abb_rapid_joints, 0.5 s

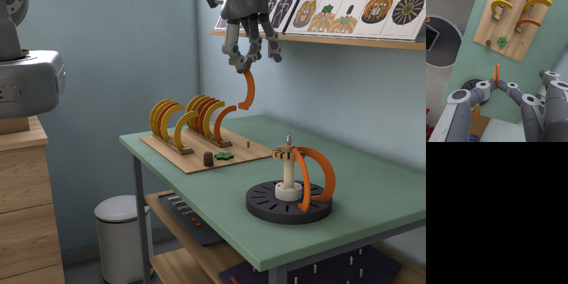R joints -49 31 -36 104 16 59 -53, 572 224 288, 5 14 -99, 83 55 12, 0, tips 0 -13 176, 30 95 176, 0 9 178, -30 99 175. Torso joints 865. Base. Camera 232 -800 414, 23 93 -29, 97 -25 -3
MoveAbsJ [-49.1,30.5,-36.4,103.6,16.5,59.0,-52.8], vmax, fine, tool0;
g_MoveTo 0.0;
Set_thumb [0.0,-13.4,175.5];
Set_index [30.3,95.3,176.3];
Set_middle [0.0,9.1,178.1];
Set_ring [-30.3,99.0,174.9];
Set_torso [865.4];
Set_base [0.0,0.0,0.0];

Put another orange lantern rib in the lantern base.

MoveAbsJ [-24.4,39.7,-23.3,92.5,9.4,67.3,-104.8], vmax, fine, tool0;
g_MoveTo 0.4;
Set_thumb [0.0,-8.5,173.2];
Set_index [30.3,95.2,176.4];
Set_middle [0.0,-0.2,173.3];
Set_ring [-30.3,98.9,175.0];
